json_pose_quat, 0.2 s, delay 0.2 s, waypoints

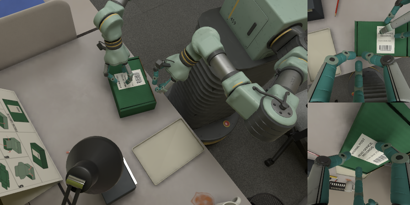R 587 -15 855, -8 36 -93, -99 4 10, 57, tips 0 -28 147, 50 19 150, -24 14 147. L 491 100 932, 48 -4 -87, 39 -89 26, 16, tips 0 16 146, 13 -8 146, -14 -8 147. Base. Camera 762 448 1660, -28 -36 -89, -91 39 13
{"right": {"position": [0.587, -0.015, 0.855], "rotation": [0.098, -0.674, 0.715, 0.160], "gripper": 0.057, "thumb": [0.000, -0.028, 0.147], "index": [0.050, 0.019, 0.150], "middle": [-0.024, 0.014, 0.147]}, "left": {"position": [0.491, 0.100, 0.932], "rotation": [0.079, 0.942, 0.225, 0.238], "gripper": 0.016, "thumb": [0.000, 0.016, 0.146], "index": [0.013, -0.008, 0.146], "middle": [-0.014, -0.008, 0.147]}, "base": [0.000, 0.000, 0.000]}

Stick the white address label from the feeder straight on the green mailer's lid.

{"right": {"position": [0.539, -0.019, 0.858], "rotation": [0.018, -0.684, 0.728, 0.032], "gripper": 0.041, "index": [0.024, 0.014, 0.147]}, "left": {"position": [0.491, 0.100, 0.931], "gripper": 0.017, "thumb": [0.000, 0.015, 0.147]}}
